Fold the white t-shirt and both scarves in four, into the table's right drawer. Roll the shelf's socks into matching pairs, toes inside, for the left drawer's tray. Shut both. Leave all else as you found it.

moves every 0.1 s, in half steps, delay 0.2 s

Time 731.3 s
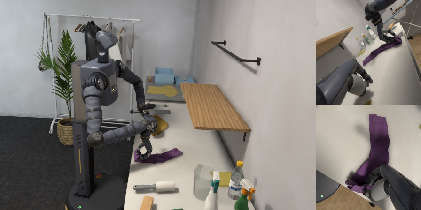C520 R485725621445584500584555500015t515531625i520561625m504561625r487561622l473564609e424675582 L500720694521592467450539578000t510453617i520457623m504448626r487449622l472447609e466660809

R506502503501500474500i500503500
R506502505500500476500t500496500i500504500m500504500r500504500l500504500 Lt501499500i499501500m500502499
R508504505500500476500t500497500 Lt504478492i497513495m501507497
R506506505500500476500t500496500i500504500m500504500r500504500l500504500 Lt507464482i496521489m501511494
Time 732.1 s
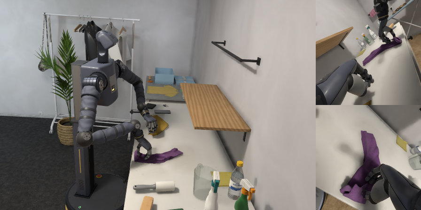C520 R489726621481598500598519500030t515525624i521569625m504569625r487570622l473572609e408673579 L500720694521592467450539578000t511454618i520458622m503449626r487449622l472447609e466660809

R500508504500500476500i500502500m500502500 Lt501505503
R502508504499500474500t500498500i500502500m500502500r500502500l500502500
R500510504499500474500 Lt501501501i499500500
R497508506501500474500t500498500i500502500m500502500r500502500l500502500 Lt502499501i499501500
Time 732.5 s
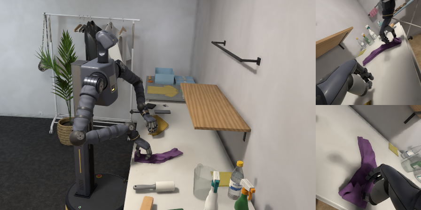C520 R490727621499600500600501500035t515522624i521572625m504572625r487572622l473574609e399673579 L500720694521592467450539578000t512462623i523448626m504449626r487449622l472447609e466660809

R497508506501500474500
R498508504500500476500l500502500 Lt501498501i499501500
R498508504500500480500t501499500 Lt501497500
R496506504500500484500 Lt501496500
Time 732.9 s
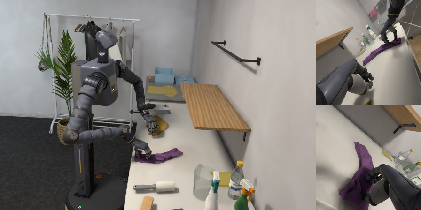C520 R490727621519598500598481500039t515520624i521574625m504574625r487574622l473576609e389673583 L500720694521592467450539578000t513461624i522449626m504449626r487449622l472447609e466660809

R496506502499500490500t501498500 Lt502493497i499504498m500503498
R492506503501500494500 Lt504476489i498514494m501507496
R486506503500500496500 Lt505470485i498517492m501509495
R480506504500500496500t500497501 Lt503479490i499510495m500505497
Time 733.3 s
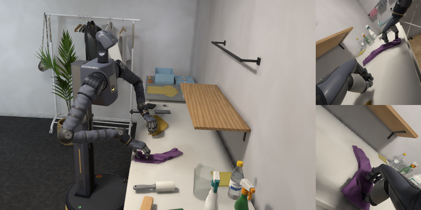C520 R489727621529596500596471501038t515521624i521574625m504574625r487574622l473577609e383674586 L500720694521592467450539578000t514459624i521451625m504450625r487449622l472447609e466660809

R476506504t500496501e465470487 Lt503489496i500505498m500503499
R476506504498500498500t500495501e467470487 Lt501499499i501501500m499501500
R478506502498500498500 Lt501502500i499500500m500501500
R484506502500502498500t500494501 Li499501500m500501500
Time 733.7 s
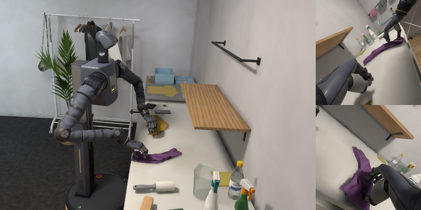C520 R485727621532595500595468501038t515522624i521574625m504574625r487574622l473577609e377672587 L500720694521592467450539578000t514456622i523450625m504450625r487449622l472447609e466660809

R490506503500502498500
Rt500494501r501501500
R500506502500500498500t500494501
R502504502500500496500t500492500i500501500m500501500r500502500l500501500
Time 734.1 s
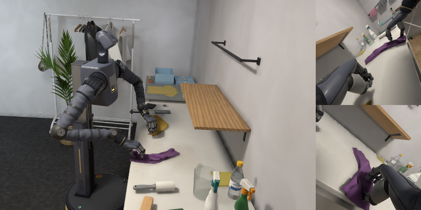C520 R482727621534594500594466501039t515521624i521574625m504574625r487574622l473577609e374671589 L500720694521592467450539578000t513459623i522450626m504450625r487449622l472447609e466660809

R500498502501502494500
R500490502499502494500t499492500i500502500m500502500r500502500l500502500
R500480504499500492500
R502472504501500492500t499496500i500502500m500502500r500502500l500502500
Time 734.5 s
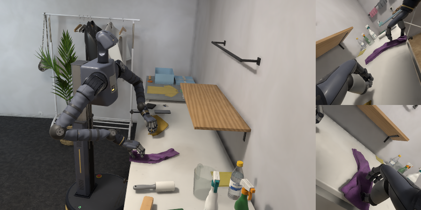C520 R481725621537593500593463500044t515516625i521575625m504575625r487576622l473578609e371671591 L500720694521592467450539578000t513459623i522450625m504450625r487449622l472447609e466660809

R502466504501500492500t500501500r500501500
R502472504501500494500t500504500
R504486504
hold
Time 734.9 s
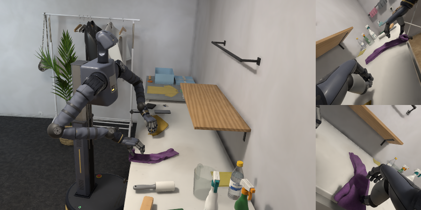C520 R481719621542591500591458501050t515512625i521577625m504577625r488578622l473580609e368669591 L500720694521592467450539578000t513459623i522450625m504450625r487449622l472447609e466660809

Rt500502500 Li500501500
R502504504
hold
hold
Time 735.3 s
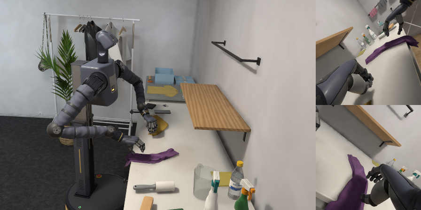C520 R482718621543590500590457501047t515516625i521577625m504577625r488578622l473580609e368669591 L500720694521592467450539578000t513459623i522450626m504450625r487449622l472447609e466660809

hold
Lt501498500
hold
Lm500501499
